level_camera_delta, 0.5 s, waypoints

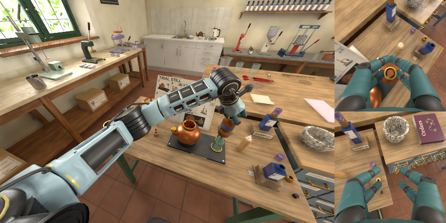R 624 361 150, 33 82 46, 81 0 -58, 39, tips 19 -28 131, 19 28 131, -19 28 131, -19 -28 131. L 287 334 348, 54 82 19, 34 -1 -94, 0, tips 19 4 130, 19 -6 130, -19 -18 130, -19 18 130. Base. Head 16 41. Camera 588, 0 66 75, 100 0 0

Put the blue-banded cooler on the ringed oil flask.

R500500500500500500501t500500500i500500500m500500500r500500500 L500500499500500500535t500520501i500480500m500491500r500508500 B500500500 E500500
